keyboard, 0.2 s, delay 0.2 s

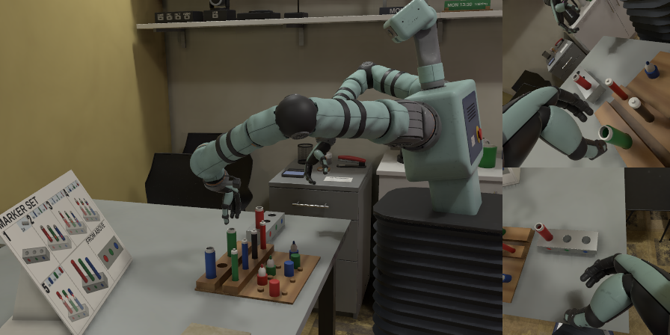R 196 438 1649, 10 64 -76, -64 63 45, 44, tips 13 11 104, 20 68 105, 6 67 105. L -69 475 1389, 0 100 -1, -36 0 -93, 38, tips 12 -13 104, 20 -65 106, 5 -65 106. Base. Camera 610, -1 24 97, 100 3 0

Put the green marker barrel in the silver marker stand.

R> x1 L> f26
